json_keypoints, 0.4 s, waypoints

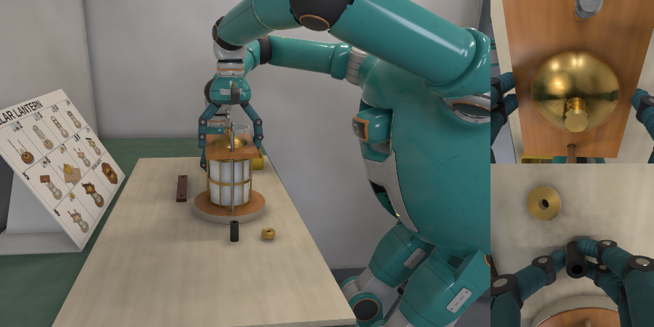R 501 -155 38, -1 0 -100, -100 -1 1, 7, tips 0 -13 145, 12 13 147, -12 10 147. L 483 -4 179, 0 0 -100, 100 0 0, 107, tips 0 65 145, 12 -59 147, -12 -59 147. Base. Camera 549 830 403, -11 -94 -31, -99 11 1
{"right": {"points": [502.0, -155.3, 157.7, 514.8, -155.3, 37.6, 487.6, -155.6, 37.8], "thumb": [0.0, -12.8, 145.0], "index": [11.5, 12.7, 146.9], "middle": [-11.5, 10.4, 146.7]}, "left": {"points": [483.8, -3.7, 299.1, 546.4, -4.1, 178.8, 419.9, -4.1, 179.4], "thumb": [0.0, 64.8, 145.3], "index": [11.5, -58.8, 146.6], "middle": [-11.5, -58.8, 146.7]}, "base": [0.0, 0.0, 0.000]}

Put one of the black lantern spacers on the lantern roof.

{"right": {"points": [501.9, -155.2, 157.8, 511.1, -155.3, 37.7, 491.1, -155.5, 37.9], "thumb": [0.0, -0.3, 139.8], "index": [11.5, 1.2, 141.9], "middle": [-11.5, 1.9, 142.7]}, "left": {"points": [483.5, -3.7, 298.9, 547.3, -4.2, 178.8, 419.1, -4.1, 179.1], "thumb": [0.0, 66.6, 145.2], "index": [11.5, -60.5, 146.5], "middle": [-11.5, -60.5, 146.7]}}
